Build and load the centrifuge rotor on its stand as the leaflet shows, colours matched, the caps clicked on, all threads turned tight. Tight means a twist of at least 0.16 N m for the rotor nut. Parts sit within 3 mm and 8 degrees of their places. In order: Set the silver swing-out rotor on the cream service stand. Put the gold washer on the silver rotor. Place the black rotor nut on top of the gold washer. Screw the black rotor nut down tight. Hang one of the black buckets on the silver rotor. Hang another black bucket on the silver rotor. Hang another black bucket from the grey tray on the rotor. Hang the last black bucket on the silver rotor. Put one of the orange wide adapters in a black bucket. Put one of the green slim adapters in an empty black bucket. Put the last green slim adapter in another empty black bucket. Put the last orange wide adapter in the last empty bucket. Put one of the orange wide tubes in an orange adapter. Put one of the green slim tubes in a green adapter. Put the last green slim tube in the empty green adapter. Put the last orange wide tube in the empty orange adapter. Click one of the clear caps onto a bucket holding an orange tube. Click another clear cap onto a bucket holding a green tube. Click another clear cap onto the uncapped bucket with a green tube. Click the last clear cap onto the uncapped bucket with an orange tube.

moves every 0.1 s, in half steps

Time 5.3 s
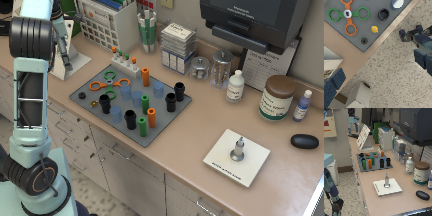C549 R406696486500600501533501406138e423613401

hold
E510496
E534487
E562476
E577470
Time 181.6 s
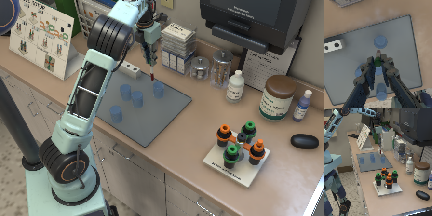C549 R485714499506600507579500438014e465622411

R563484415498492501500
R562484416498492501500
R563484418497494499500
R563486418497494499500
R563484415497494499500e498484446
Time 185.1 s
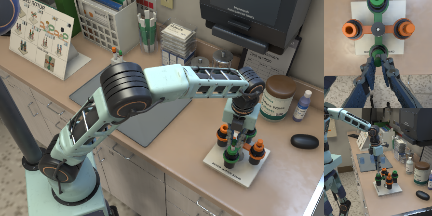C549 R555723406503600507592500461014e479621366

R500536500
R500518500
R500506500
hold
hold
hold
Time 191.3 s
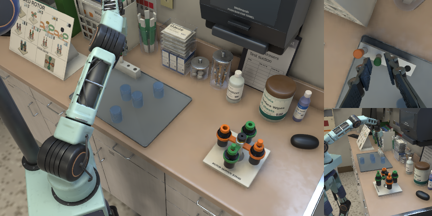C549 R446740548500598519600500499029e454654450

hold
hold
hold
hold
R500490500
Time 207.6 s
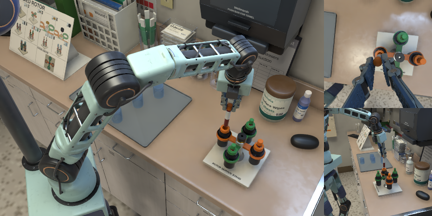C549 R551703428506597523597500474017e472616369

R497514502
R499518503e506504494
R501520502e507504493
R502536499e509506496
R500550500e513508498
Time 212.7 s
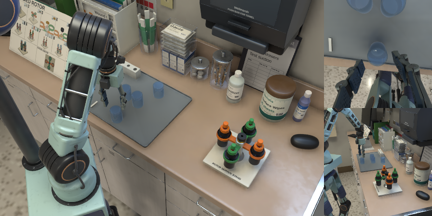C549 R446743470500600500596500474063e455615406

hold
R498516501
R498532501
R498540501
R500542500
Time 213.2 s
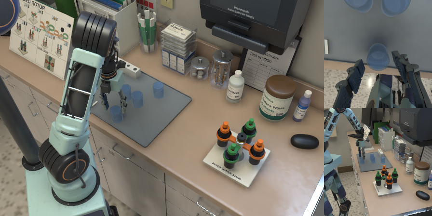C549 R446749471500600500596500474063e457617410

R500536500
R500526500
R498512501
hold
hold
hold
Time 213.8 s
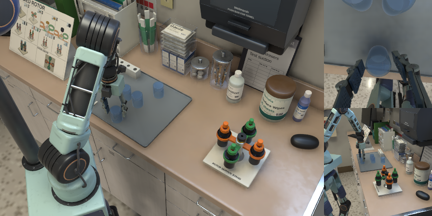C549 R446755471500600500596500474063e458620414

R500500500500498500476
hold
hold
hold
hold
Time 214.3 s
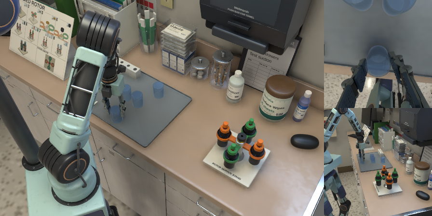C549 R446755471500600500597500475047e458620414

hold
R503488498500502500491
R511468495
R530454487
R556450475
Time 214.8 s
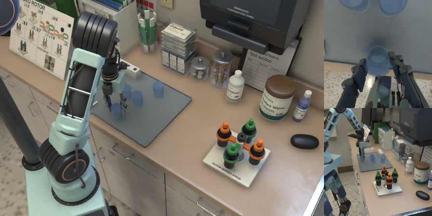C549 R448750470500600500597500474047e458617408

R576454466500500500500
R587460461
R592462458499502498500
R596464456
R594464457
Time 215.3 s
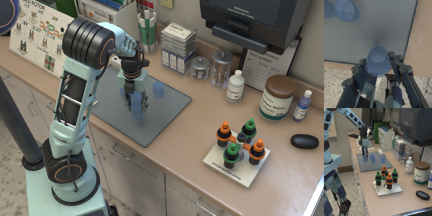C549 R472737458500600501596500473047e457611392

R595464459498502501500e510496460
R595464459e513498465
R597464458499502498500e510498472
R594464457
R594464457499502498500
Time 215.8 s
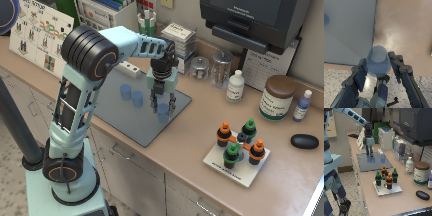C549 R496728448500600500596501472047e460610383

R594464457
R595464459
R595464459499502498500
R594464457
R594464457
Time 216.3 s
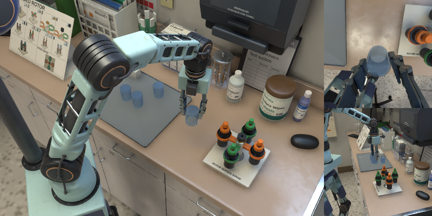C549 R524717435500600500596500471047e467613378

R595464459500502500500
R595464459
R594466457499502498500
R596466456
R595470459
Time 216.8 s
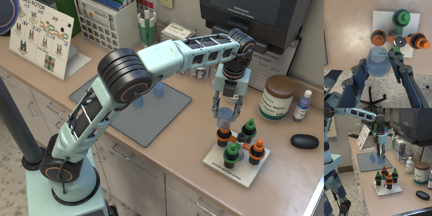C549 R547708424499600500595501469047e479620375

R597476458499502498500
R600482455e564556499
R591498459
R578520465
R552534477499502498500
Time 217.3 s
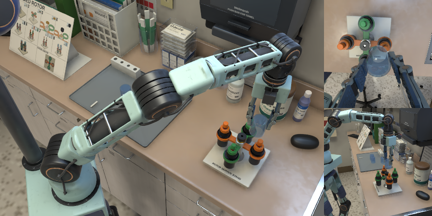C549 R574705411499600499595501469047e495635375

R527538490
R509530499
R501514502
hold
hold
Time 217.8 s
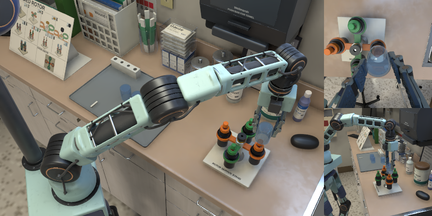C549 R578711410500600499595500468047e498638376

R497512499501500502500
R495526496
R496538498
R497542499
R500538500
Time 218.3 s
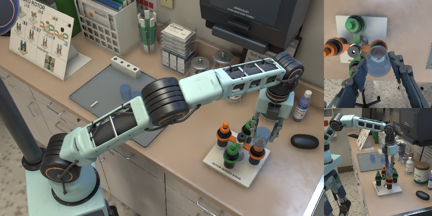C549 R577719409499600499595501468047e498639374

R500530500
R500524500
R500520500
R502520499
R503520501
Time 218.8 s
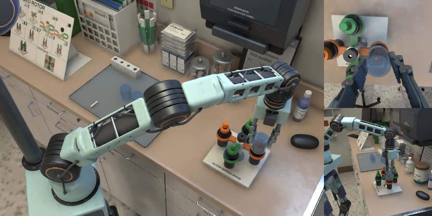C549 R577725409499600499595500468047e499641374

R503520501
R500518500
R500516500
R500520500
R500524500
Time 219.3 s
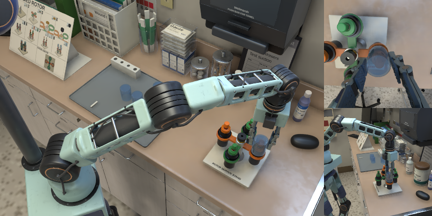C549 R578728409500600499595500468047e500642374

R500524500
R498524501
R498522501
R498514501
R498508501
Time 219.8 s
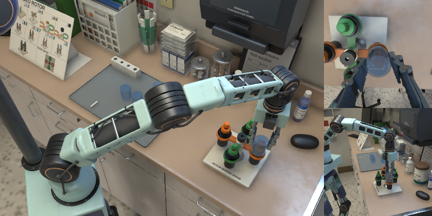C549 R578728409500600500594500467047e500642374

R498502501
R498500501
hold
R498500501
hold
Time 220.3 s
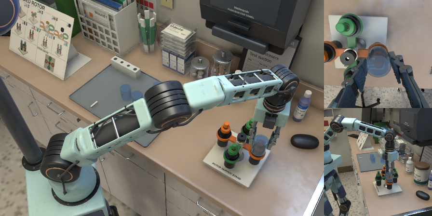C549 R578728409500600499595500468047e500641374

R498500501501500502500
R500500500501500502516
hold
hold
R500500500
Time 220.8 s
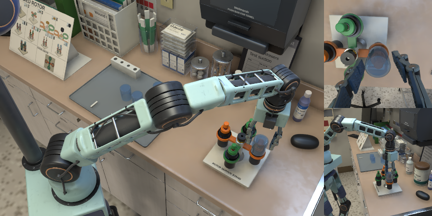C549 R578728410499600499595501468063e500642374

R500496500
R500478500
R498458504
R480448520
R463452542500502500500
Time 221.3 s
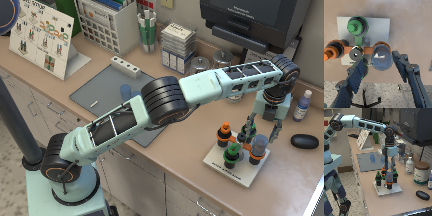C549 R575719413499600500595501467063e498639375

R444470561e470464513
R432490571500502500500e469466515
R429504574500502500500e470470520
R428512576500504500500
R428514579
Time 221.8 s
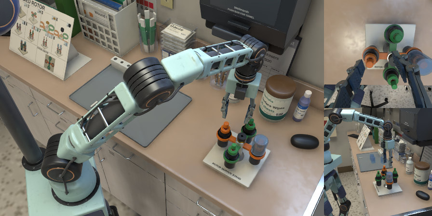C549 R556718433500600499594500465063e489630380

R427516577501502502500
R430514575501502502500
R430516575500504500500
R428516576
R427516577501502502500
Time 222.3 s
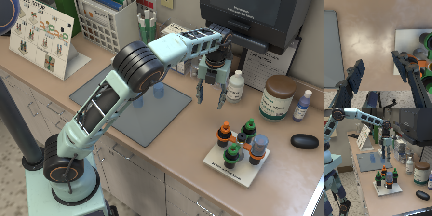C549 R537723454500600499593500462063e483626389

R428516576501502502500
R428516576500504500500e490502535
R428514576
R428516576
R428516576503502501500
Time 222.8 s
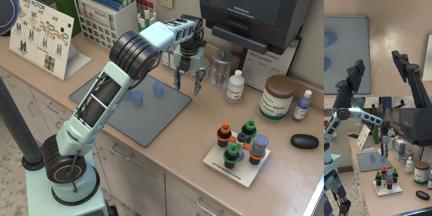C549 R517727475500600499592500460063e480627401

R430516575503504501500
R430516575500504500500
R430518575
R432524574500502500500
R434528570
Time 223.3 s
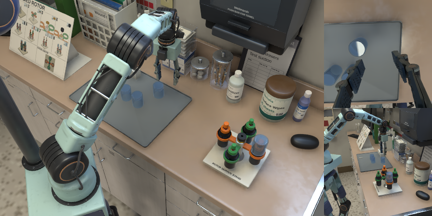C549 R498733496500600499590500457063e476631416

R444538561503502501500
R457544548503502501500
R474542527502502499500
R489534512e506516513
R497522502
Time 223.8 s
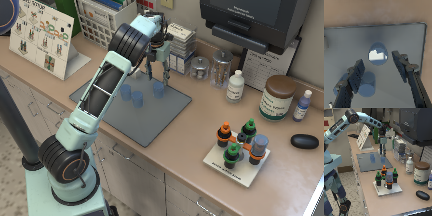C549 R490743505500600499590499456063e475638426

hold
hold
hold
R500514500
R500532500
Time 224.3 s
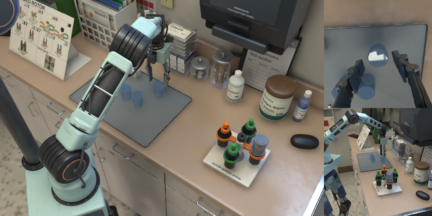C549 R490745505500600500590500456063e475639426

R500542500
R500540500
R499534498
R500524500
R500512500
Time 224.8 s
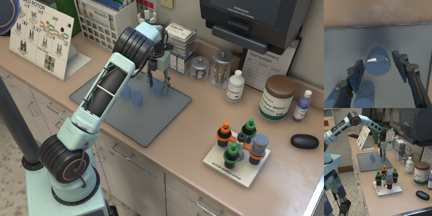C549 R490754505500600500590500456063e477643428

hold
hold
R498500501
hold
hold
R500500500501500502476
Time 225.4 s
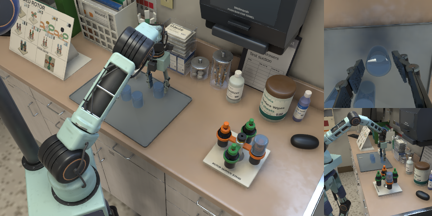C549 R490755505500600500590500456063e477643429

hold
hold
hold
hold
hold
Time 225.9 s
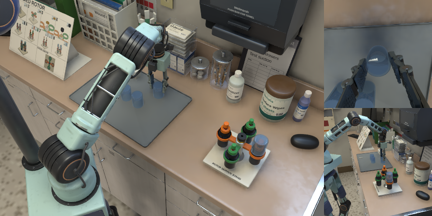C549 R490754505500600500590500456047e477643428

R502490496500502500500
R506470491
R518452476500504500500
R532448455500508500500
R543452435498510501500
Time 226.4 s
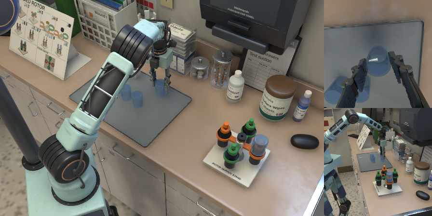C549 R493746499500600501588500453047e477636422

R550456424498510501500
R552460420498510501500
R556460418497510499500
R555460416497512499500
R554462419498512501500e499472441
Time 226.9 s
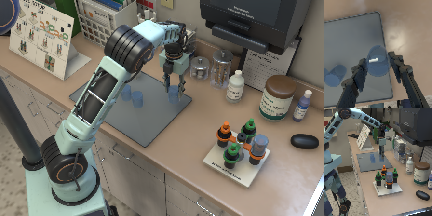C549 R508734477500600500583500444047e476625405

R556462418498510501500e497476442
R556462418498510501500e493478447
R554460419497510499500e490478452
R554460419499510498500
R552462420500512500500
